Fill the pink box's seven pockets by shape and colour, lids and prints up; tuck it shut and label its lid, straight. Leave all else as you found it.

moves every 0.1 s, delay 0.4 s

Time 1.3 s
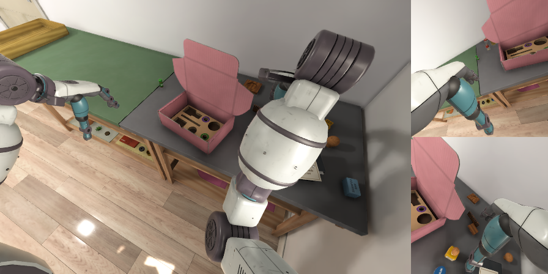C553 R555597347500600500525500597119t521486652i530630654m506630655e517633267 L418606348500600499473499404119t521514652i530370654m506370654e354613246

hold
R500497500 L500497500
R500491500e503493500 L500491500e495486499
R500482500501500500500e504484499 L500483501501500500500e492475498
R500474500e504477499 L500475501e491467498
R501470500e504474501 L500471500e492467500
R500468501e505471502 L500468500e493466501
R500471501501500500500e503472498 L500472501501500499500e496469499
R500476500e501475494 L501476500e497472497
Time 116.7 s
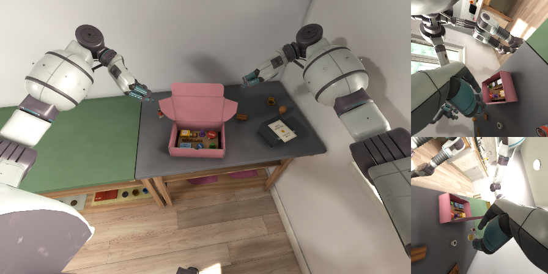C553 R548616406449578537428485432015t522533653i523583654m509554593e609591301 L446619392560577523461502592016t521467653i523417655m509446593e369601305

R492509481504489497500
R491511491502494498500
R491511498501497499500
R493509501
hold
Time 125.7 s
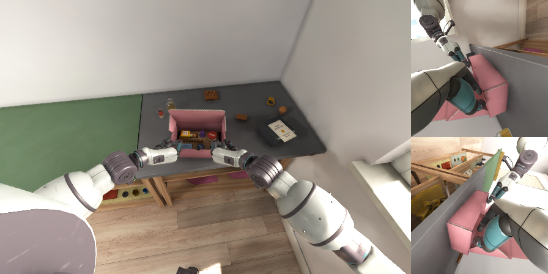C553 R520657361499538593400504497004t522539653i524576654m509552589e622636229 L466657361511538592401495513006t521461653i524424655m509446592e356619237

R507496497500501500500m499501502 L492495497
R514491493500501501500 L483490494
R519485489500502503500 L471481491499500500500
R518484488499503505500 L467477489
R512489492499503505500e512492491 L476482493
Re515487504
R501500501e517484513 L499500501
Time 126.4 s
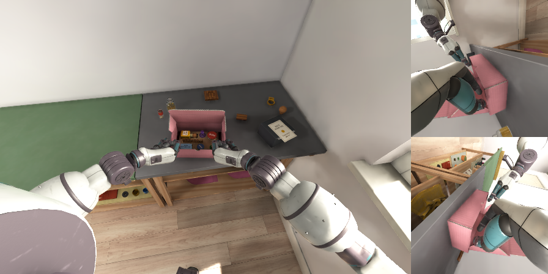C553 R522655359500538593400503498005t522540653i524577655m508554593e623635227 L463655360511538592401495513005t521460653i524424655m509446592e353615236

Re517481515
Re516481515
Re515481515
R500501499e514482515
Re513482515
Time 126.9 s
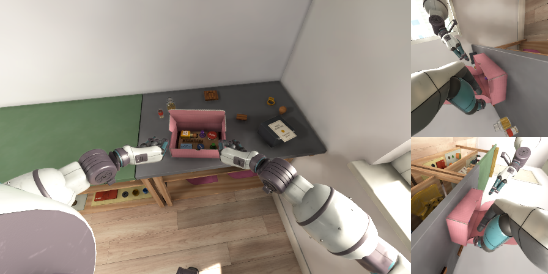C553 R528650356500538592400498501005t522540653i524577655m508554593e631629225 L454649357511539592401496514005t521460653i524424655m509446592e344601235

Re512481515
Re511481515
Re511481515 L500500500500500499500
Re510482515
Re509482515
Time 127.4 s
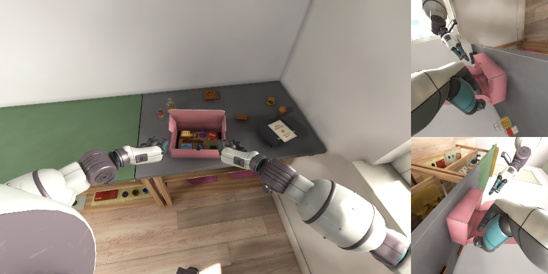C553 R528650356501538592400498501005t522540653i524577655m508554593e638620232 L454649357511539592401495513005t521460653i524424655m509446592e344602235

R500500500500500500500e509482515 L500500500
Re508481515
Re508482515
Re507481516
Re507481517
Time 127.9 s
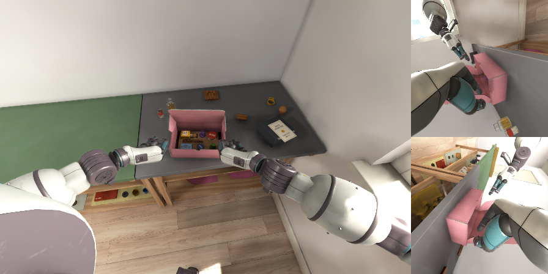C553 R527650356500538592400498501005t522540653i524577655m508554593e643612239 L454649357511538592401496513005t521460653i524424655m509446592e344602235

Re506480517
Re505479517
Re504479517
R500500500e504478518
Re503478519
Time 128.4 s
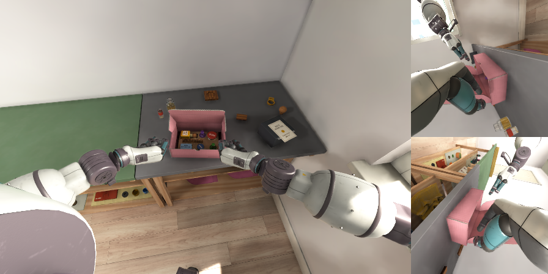C553 R528650356500538592400498501005t522540653i524577655m508554593e647603246 L454649357511539592401496513005t521460653i524424655m509446592e344602235

R501496499500501503500t499495500i499505500e504483512 L494495501499500500500t500503500i499497500e496494499
R502488496499504508500t499494500i499506500e504496496 L482483503498499499500t500507500i499493500e486475502
R500482493498507512500 L475473509496498498500t500510500i499491500e479459511
R494478493498508515500 L476467520494498496500t500511500i499490500e478453524
R487478495498509517500 L483467532492497495500t500511500i498489500e483458536
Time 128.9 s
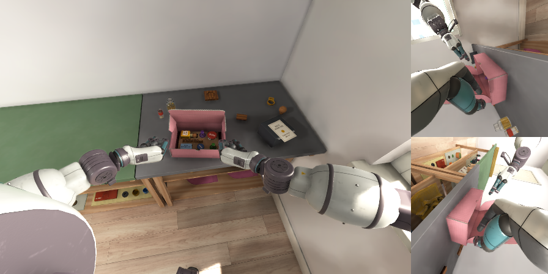C553 R528651356500538592400498501005t522540653i524577655m508554593e649593255 L454649357511539592401496513005t521460653i524424655m509446592e344602235

R482479497498509518500 L490466544490497493500t500511500i499489500e488458550
R483480499498508516500 L498468544490497493500t500511500i499489499e492460551
R487485499499506511500 L502477533493498494500t500511500i500489499e496467541
R492489499500504507500 L505486519495500496500t500511500i500489500e499475530
R493494497500503505500 L506492512496500497500t500512500i500489500e500479525
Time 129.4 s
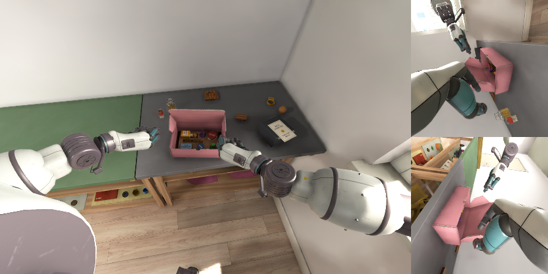C553 R526642354502541591403478512014t521534653i523582655m508554593e649596251 L444637365510546588401502511025t521473653i522411655m509446592e335584244

R494491498500502505500 L506489513497500497500i500492500e501477525
R493492499500502505500 L505491515497500497500e502480523
R494492501500503505500 L505491516496501497500t500502500e502482521
R493494500499503505500 L505492514496501497500e503487518
R494493499499503504500 L506492512496501497500e504495515
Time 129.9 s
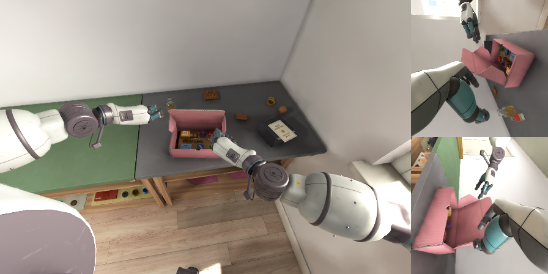C553 R520635353503544590411461522014t521534653i523582655m508554593e644604249 L446627379513556582401512507051t521491653i521393655m509446592e333567263

R494491499499502504500 L508492510497501498500e504505510
R494493498499502504500 L509494509496501498500e505519506
R495492499500503505500 L509493510496501497500
R495493499500503505500 L510493510496501497500
R495493500499502504500 L509493511496502497500
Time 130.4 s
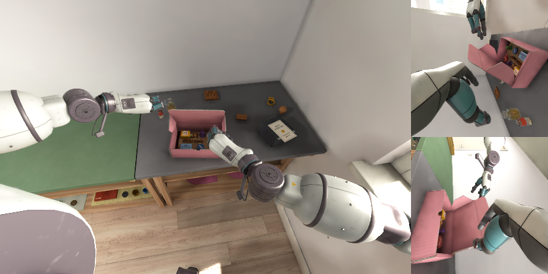C553 R516632353504545589415454527014t521534653i523582655m508554593e641608249 L449623386517560578402518507058t521496653i521389654m509446592e335560273

R494492500499502504500 L510494511496502497500
R490487499499505507500 L518493515493503495500
R485481498498507512500 L529490521490505493500
R483476498497509514500 L538491524487508491500
R482475500496510516500 L541496523485510491500
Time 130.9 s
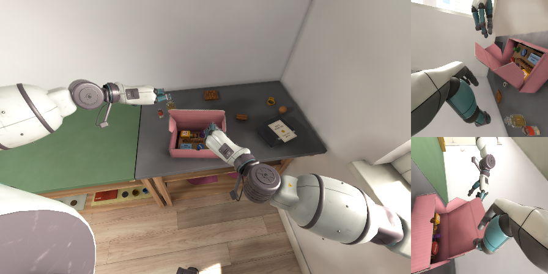C553 R514628352504547588420448531014t521534653i523582655m508554593e639611250 L454620390521565573403522508058t521496653i521388654m509446592e338571276

R482475501497511516500e465526512 L541503519485512492500
R481476502497511516500 L539508514485512492500e548539536
R483477503497511516500 L537514510485512492500
R483480503496511516500 L535520507485513493500
R485482505497512516500 L533523505485513494500
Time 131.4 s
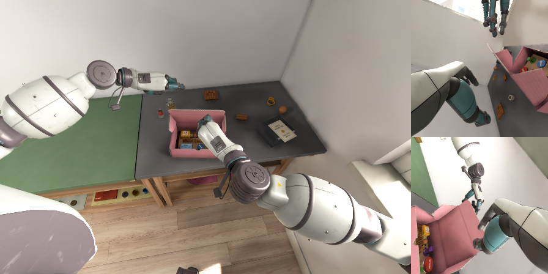C553 R507619351505552586436436542014t521534653i523582655m508554593e629621253 L469617399537573557408536514058t521496653i521388654m509446592e353594289

R485484507497512515500 L531526503485513494500
R487487508497512515500 L530530500485513494500
R488489509497511515500e456519506 L528533498485513495500
R491494510498510514500e462515503 L523534495487511496500
R494500511498509512500e469512501 L517536492489509496500
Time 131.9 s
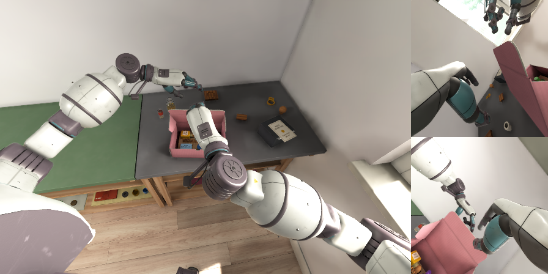C553 R498608353505558581466425556014t521534653i523582655m508554593e608634259 L489624403556578527417552522058t521496653i521388654m509446592e377610306

R497504511499507509500 L510533490492506497500
R498507511499504506500 L504527490495503499500
R499506509500502503500 L500517492498501500500
hold
hold
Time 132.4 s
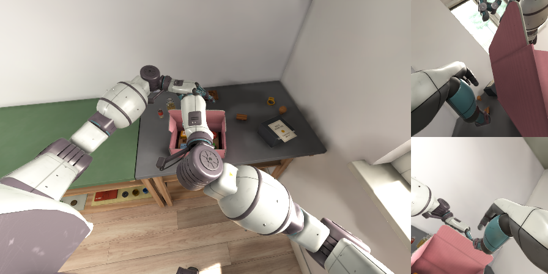C553 R493604358505564577496423564014t521534653i523582655m508554593e588643261 L502640399566575496428564525058t521496653i521388654m509446592e397618314

R501500500 L500499501
hold
hold
hold
R500507501501500500500 L500507498500501501500
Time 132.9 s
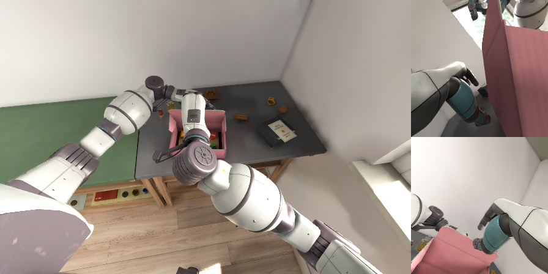C553 R492607361504565576503424564014t521534653i523582655m508554593e584645261 L503648396567574490429567524058t521496653i521388654m509446592e400621313

R501514502502499500500 L500514495e499501498
R502521506503499500500 L500518492
R503520510503499500500t501501500e510500493 L499515492
R501518512t500504500i500496500e507498498 L499509495
R501512513
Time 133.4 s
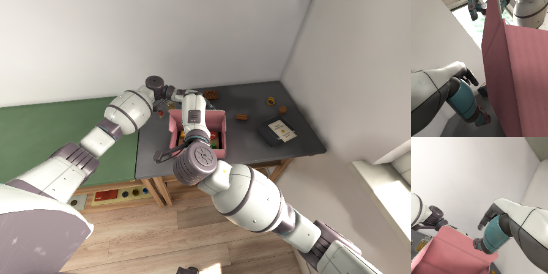C553 R493608362504564577503423564014t521534653i523582655m508554593e585645260 L503649396566575490429566524058t521496653i521388654m509446592e400621313

R500506509i500496500 L500500500
Rt500503500i500496500
Ri500496500
Rt500503500i500496500
Rt500503500i501496500
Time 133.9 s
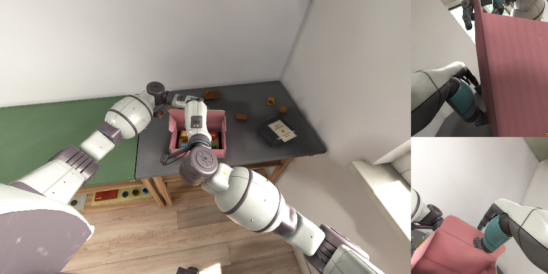C553 R494616367503562579503421562009t521537653i523579655m508554593e588645257 L502654393566575490429566524058t521496653i521388654m509446592e399622311

Ri501496500
Rt500503500i501496500
Rt500503500i500496500
Rt500503500i500496500
Rt500503500
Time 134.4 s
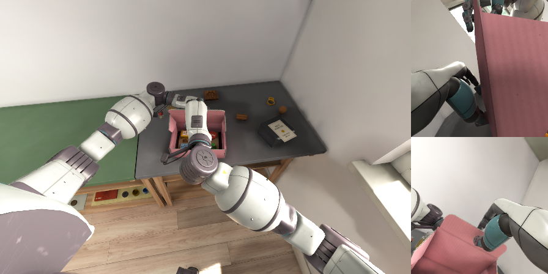C553 R494617367503562579503421562002t521541653i524573655m508554593e588645257 L502655393566575489429566524058t521496653i521388654m509446592e399622311

Rt500503501i500501500
Rt500503501
Rt500504500
Rt500502499i500498499
Rt500507498i501492498m500500498
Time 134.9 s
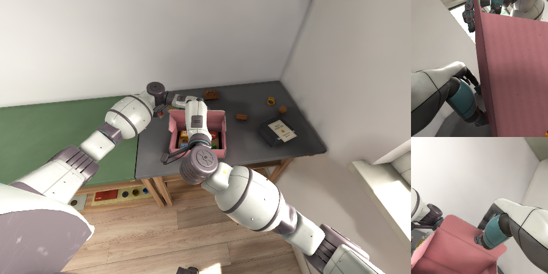C553 R494617367503562579503421562000t522545653i524569655m508554593e588645257 L502655393566575489429566524058t521496653i521388654m509446592e399622311

Rt501512496i502486496m501499496
Rt501516494i503483494
Rm500500496
Rm500500496
Rm500500496
Rm500500496
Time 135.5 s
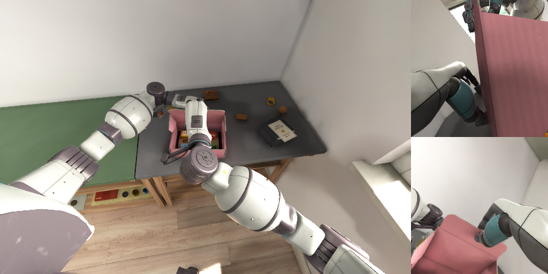C553 R494617367503562579503421562000t522549653i525569655m508554591e588645257 L502655393566575489429566524058t521496653i521388654m509446592e399622311

Rm500500496
hold
R500501499502500500500m500500496
R500502497504500500500
R500503496506500500500
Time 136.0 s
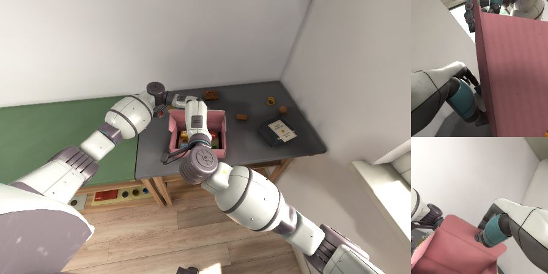C553 R494617367503562578503421562000t522550653i525568655m509554585e588645257 L502655393566575489429566524058t521496653i521388654m509446592e399622311

R500503495507500500500t502515495m500502499 L500500500
R500504495508500499500
R500504495508500499500
R500505495508500500500
R499504495508500500500
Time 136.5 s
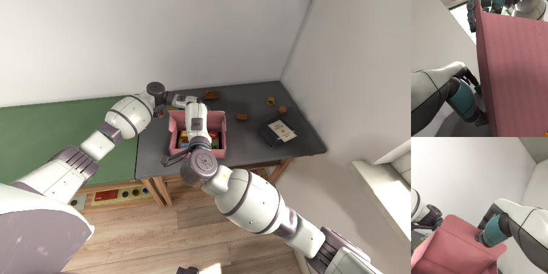C553 R494617366503558581503419558000t522550653i525568655m509554580e589646255 L502655393566575489429566524058t521496653i521388654m509446592e399622311

R499505495508500500500
R499505495508500500500
R500506495508500500500
R500506495508500499500
R500506496509500499500e505499498
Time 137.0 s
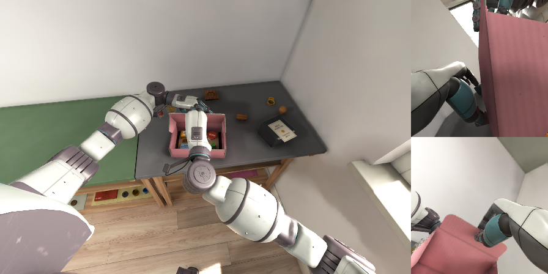C553 R494619364504547588502412547000t522550653i525568655m509556579e590647250 L502655393566575489429566524058t521496653i521388654m509446592e399622311

R500506497509500500500
R500507497508500500500
R500508496508500500500
R500510496508500499500
R500511497508500499500
